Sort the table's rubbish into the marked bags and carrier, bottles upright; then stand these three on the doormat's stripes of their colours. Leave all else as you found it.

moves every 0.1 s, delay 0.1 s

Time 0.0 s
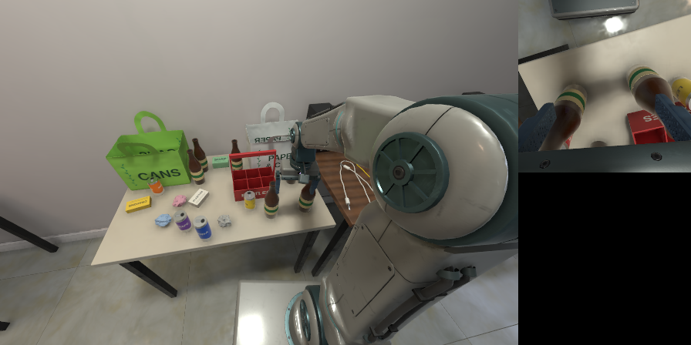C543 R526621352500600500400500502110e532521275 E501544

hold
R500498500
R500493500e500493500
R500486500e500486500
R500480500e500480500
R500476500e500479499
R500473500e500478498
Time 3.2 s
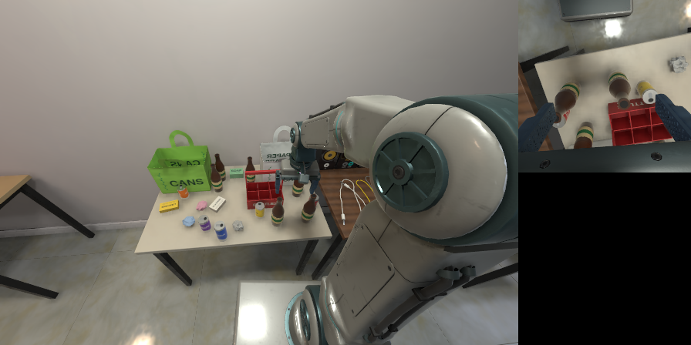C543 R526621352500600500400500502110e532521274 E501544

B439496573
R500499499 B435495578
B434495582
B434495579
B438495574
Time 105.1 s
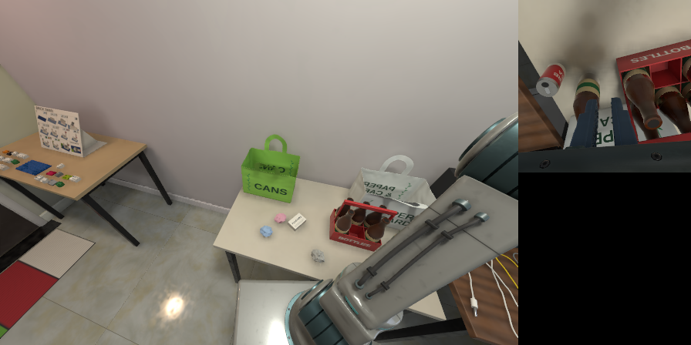C543 R631645322510597521410500544014e567529285 E501544

R543497532499490500540
R538497530499491500540
R529498524499492500540
R516499514500495500540
R506500505500499500525
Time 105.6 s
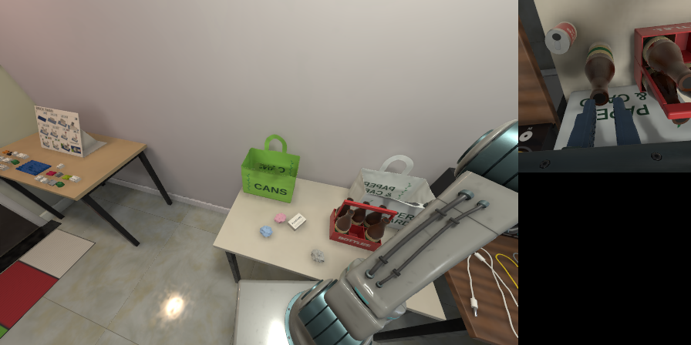C543 R649644335506598520404500529054e579538293 E501544

hold
hold
hold
hold
R501512503
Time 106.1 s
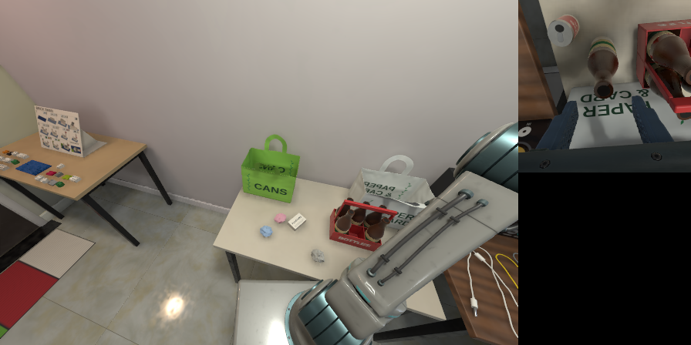C543 R649644336506598519405500530059e579538293 E501544

R503525506
R503534506
R502533505
R500529503
R500524503501500500460
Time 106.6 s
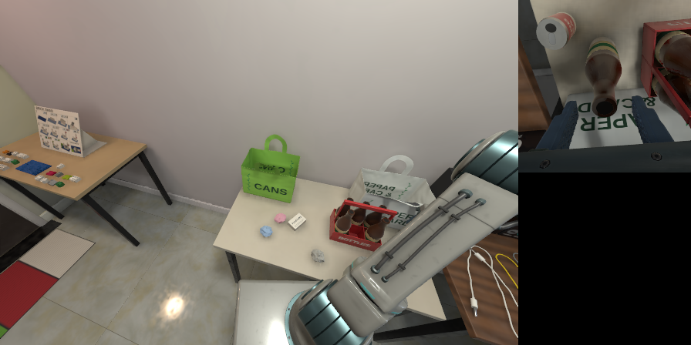C543 R650658338506598519405500530059e587544297 E501544

R501515501501500500460
R500507500500500500471
hold
hold
hold
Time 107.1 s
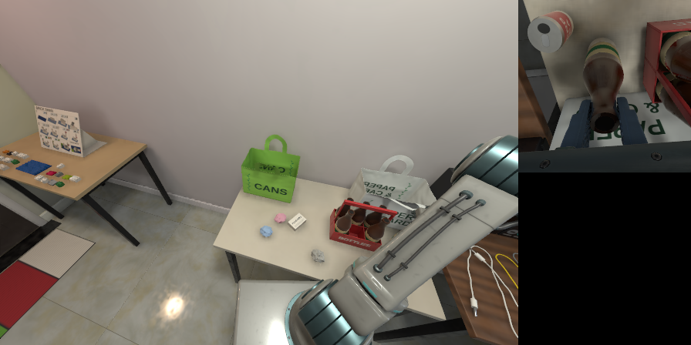C543 R650662339506598520405500530026e588546298 E501544

R499489498
R497473496500500500500
R492457492
R484453486
R475457481
R468464477501500500500
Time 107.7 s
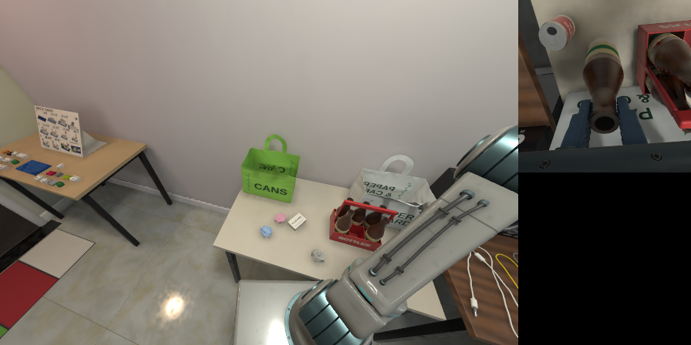C543 R646646334506598520405500530026e576535291 E501544

R462472474
R458478474501500500500
R453486479501500500500
R449493487501500500500
R448502498501500500500
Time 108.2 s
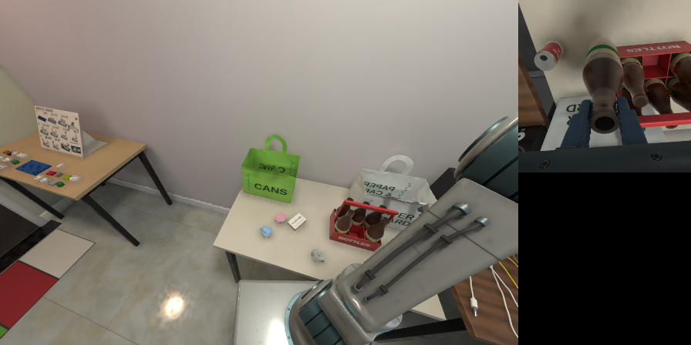C543 R625634323507597522405500530026e555524278 E501544

R450509509501499500500
R456513522501500500500
R464513533501500500500
R480510543501500500500
R496506546501500500500
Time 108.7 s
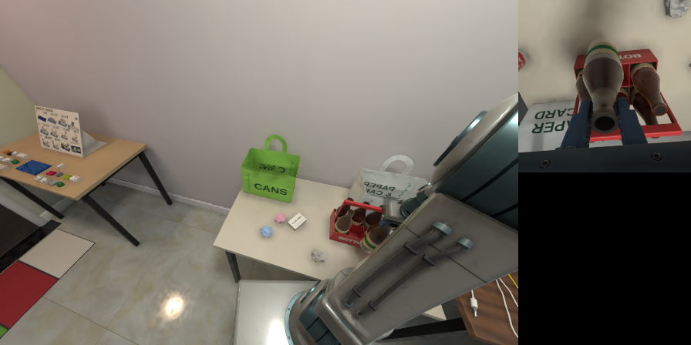C543 R603639332508597524405500530026e549523279 E501544

R506502539
R507500527501500500500
R504499513
R502499505
hold
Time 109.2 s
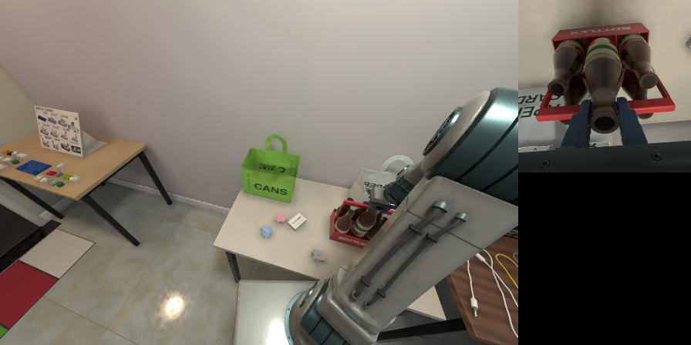C543 R604641347507597525405500530026e554525286 E501544

hold
R501504500
R502508501
R502512501
R501513501
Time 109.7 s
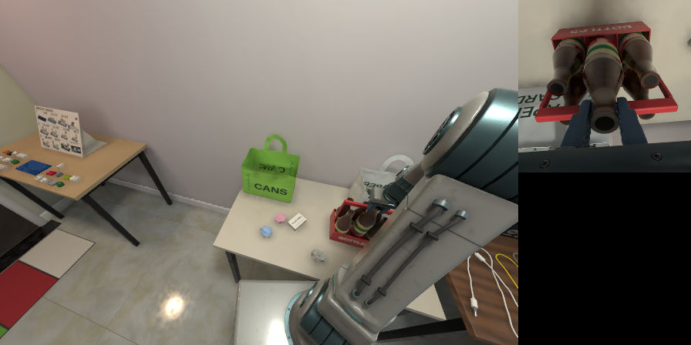C543 R605643347508596525405500530026e556526287 E501544

R501518502498500500500
R501522504497500501500
R501527505496500501500
R501529505497500501500
R500525502
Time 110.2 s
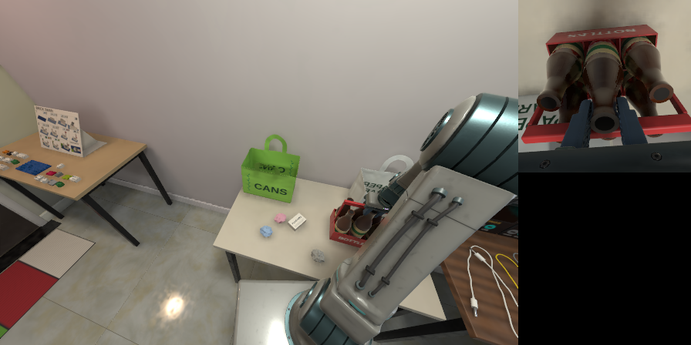C543 R605654349507598521405500530026e562531296 E501544

R500518501
R500510499
R500505500
R500502500
hold
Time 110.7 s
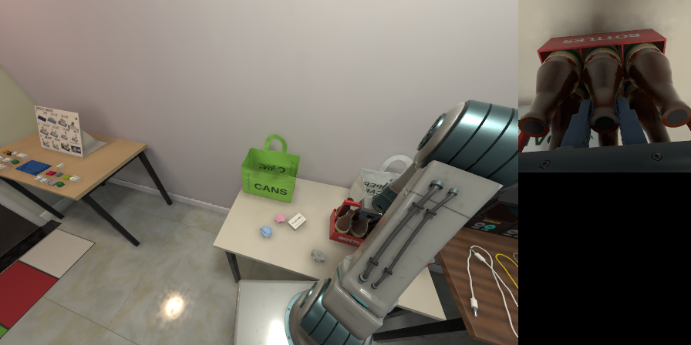C543 R606661349506598520405500530026e566533299 E501544

hold
R500500500500500500518
R500496499
R499484498
R497470497500501500500
